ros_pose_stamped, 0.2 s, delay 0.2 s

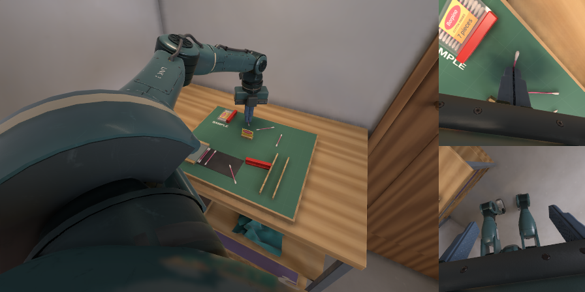R 338 -98 261, 0 0 -100, 0 -100 0, 110. L 506 555 44, 0 0 -100, 86 -50 0, 1. Base. Head 58 43. Camera 74 70 500, 39 62 -68, 85 -53 0
right_pose: {position: {x: 0.3384, y: -0.0983, z: 0.2609}, orientation: {x: -1.000, y: 0.000, z: 0.000, w: 0.000}}
right_gripper: {position: 0.1100}
left_pose: {position: {x: 0.5062, y: 0.5554, z: 0.0441}, orientation: {x: 0.867, y: 0.498, z: -0.001, w: 0.001}}
left_gripper: {position: 0.0008}
base: {forward: 0.0000, left: 0.0000, turn_left: 0.000}
head: {pan: 1.010, tilt: 0.752}

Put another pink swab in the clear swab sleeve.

right_pose: {position: {x: 0.3382, y: -0.0984, z: 0.2609}, orientation: {x: -1.000, y: 0.000, z: 0.000, w: 0.000}}
left_pose: {position: {x: 0.4427, y: 0.5258, z: 0.0744}, orientation: {x: 0.905, y: 0.425, z: 0.001, w: 0.000}}
left_gripper: {position: 0.0000}
base: {forward: -0.0002, left: 0.0000, turn_left: 0.000}
